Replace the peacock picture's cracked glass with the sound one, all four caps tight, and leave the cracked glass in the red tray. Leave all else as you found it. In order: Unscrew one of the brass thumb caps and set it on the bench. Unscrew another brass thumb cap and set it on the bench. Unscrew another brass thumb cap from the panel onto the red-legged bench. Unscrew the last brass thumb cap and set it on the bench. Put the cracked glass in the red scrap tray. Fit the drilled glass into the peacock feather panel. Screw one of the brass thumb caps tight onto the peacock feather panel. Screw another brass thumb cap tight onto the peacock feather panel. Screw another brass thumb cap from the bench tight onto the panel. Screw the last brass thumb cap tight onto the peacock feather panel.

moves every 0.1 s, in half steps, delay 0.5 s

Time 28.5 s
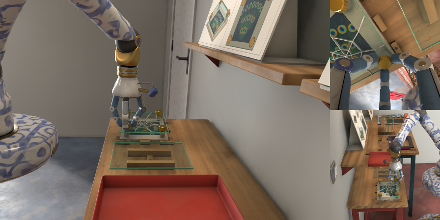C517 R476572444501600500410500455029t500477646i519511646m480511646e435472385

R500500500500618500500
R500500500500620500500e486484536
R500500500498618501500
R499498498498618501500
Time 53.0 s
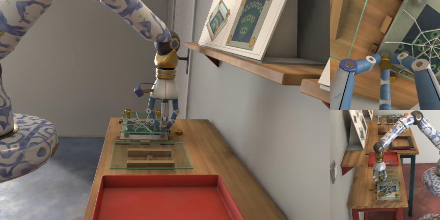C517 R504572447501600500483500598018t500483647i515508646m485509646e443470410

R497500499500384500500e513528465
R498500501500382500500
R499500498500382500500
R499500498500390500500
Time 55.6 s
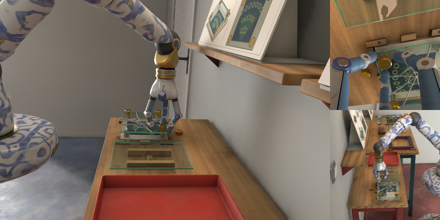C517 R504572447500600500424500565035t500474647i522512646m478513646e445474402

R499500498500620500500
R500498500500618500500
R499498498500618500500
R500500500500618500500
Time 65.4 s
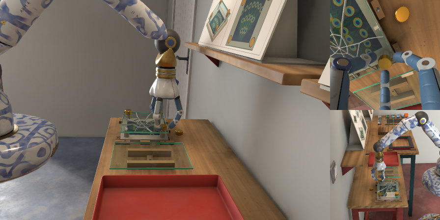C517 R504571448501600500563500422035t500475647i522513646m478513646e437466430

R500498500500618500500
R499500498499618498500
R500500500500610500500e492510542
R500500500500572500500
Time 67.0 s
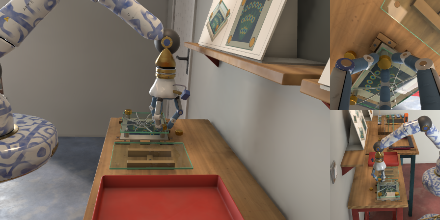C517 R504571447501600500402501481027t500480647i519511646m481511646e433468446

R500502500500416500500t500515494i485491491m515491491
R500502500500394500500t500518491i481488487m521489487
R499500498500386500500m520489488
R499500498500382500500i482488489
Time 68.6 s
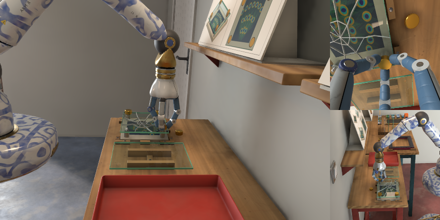C517 R504571448501600500586499450018t500483646i515509646m485509646e436466431

R502500499501384502500
R502500499501382502500
R500500500500382500500
R500500500500382500500
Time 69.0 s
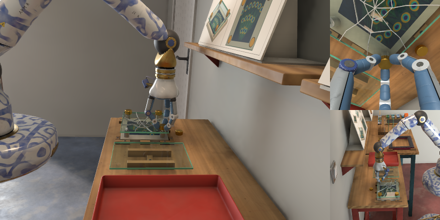C517 R504571447501600500594499534018t500483646i515509646m485509646e438466425

R500500500500382500500
R500500500500382500500
R500500500500382500500
R500500500501382502500
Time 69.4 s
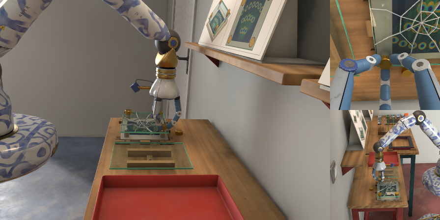C517 R504571447500600500535500594018t500484646i515509646m485509646e440467419

R500500500501382502500
R500500500502382499500
R498500501502382499500e513520458
R497500499500382500500
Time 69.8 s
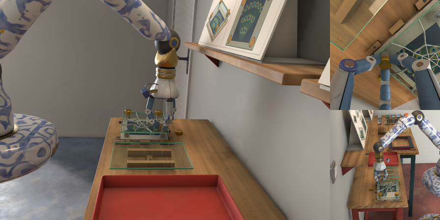C517 R504571447501600499452501588018t500484646i515509646m485509646e442469413

R500500500500382500500
R500500500500390500500
R499496498500430500500e511520473
R500494500500472500500
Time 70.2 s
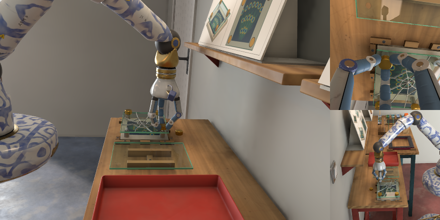C517 R504571447501600500402501520018t500484646i515509646m485509646e444472407

R500490500500492500500
R500490500
hold
hold
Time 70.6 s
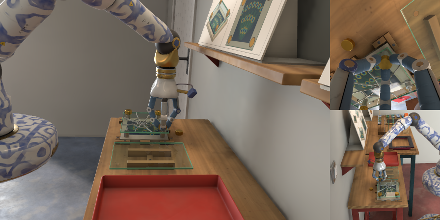C517 R504571447501600500414501448018t500484646i515509646m485509646e447477399

R500498500
hold
Rt500516492i481488488m518489489
hold
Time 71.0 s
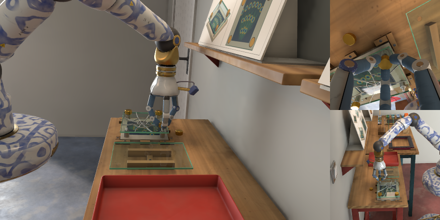C517 R504570447501600500422500437018t500484646i515509646m485509646e447478397

R503492501500522500500
R507478500502564499500
R517474501502596496500
R527482501503608493500
R535492503504610492500
R535496503506610491500
R535500503507612493500e502498528
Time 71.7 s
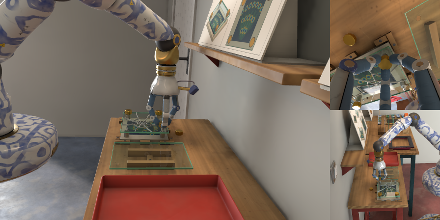C517 R504569447501600500418500442018t500484646i515509646m485509646e447477397

R535502503510614493500e505502526
R533512502511614495500i480489487m518488489
R526520502511614498500
R517530501510616501500
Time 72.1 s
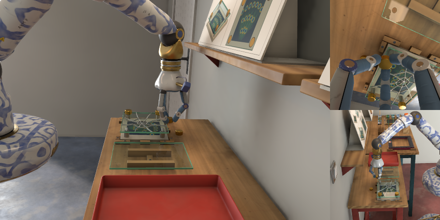C517 R510565448505600501401505513018t500484646i515509646m485510646e445473404

R509536499511616502500
R502540499510600501500
R500544500507574500500
R498542501504546499500
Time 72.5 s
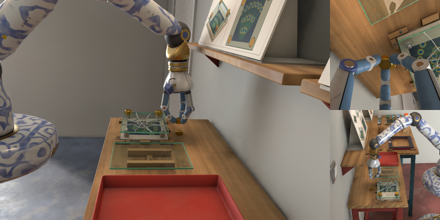C517 R517566448511599501443505582018t500484646i515509646m485509646e445473410

R500534500
R499520498
hold
R498500501500500500500
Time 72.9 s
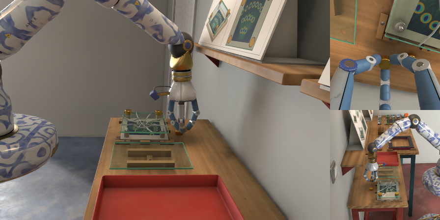C517 R520574448511599501520497598018t500484646i515509646m485509646e447475416

hold
R500500500
Rt500508497i490494495m510494495
Rt500501500i499500500m501500500
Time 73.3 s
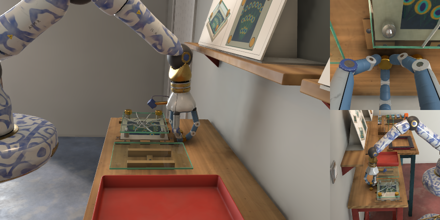C517 R520581448511599501540495592018t500484646i515509646m485509646e449477418

Rt500499500i501500500m499500500
Rt500498500i501501500m499501500
R500492500t500498499i501501499m499500499
R500478500t500497499i502501499m498501499
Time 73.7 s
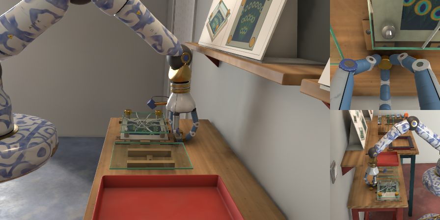C517 R520581448511599501540495592018t500484646i515509646m485509646e449477418

R500460500503518501500t500492500i507503500m494503500
R500448500506552501500i506503501
R499442506508582502500
R493446514510600501500
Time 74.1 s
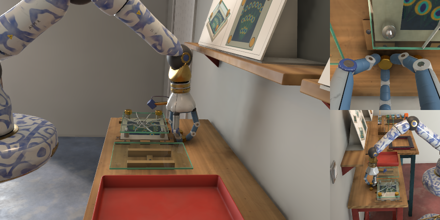C517 R520581448511599501540495592022t500482647i516510646m483510647e449477418

R486460526509608503500
R479478540511610505500i501500500
R476492550509612506500
R474496551508610504500
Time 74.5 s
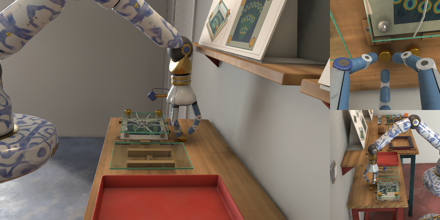C517 R520574448511599501555493583034t500475647i521512646m478513646e446474419

R472498552508612504500
R472500552508610504500
R472500552506612506500
R474500551505610504500e486504540
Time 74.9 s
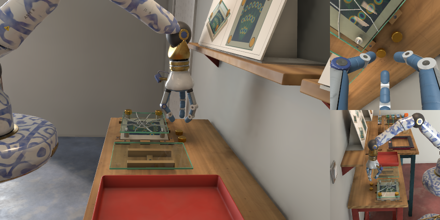C517 R518565452510599501594490531037t500473647i523513646m477513647e441470426

R472500552505610504500e485504539
R472500552503612505500e484506542
R472500552503612505500
R472500552502610503500
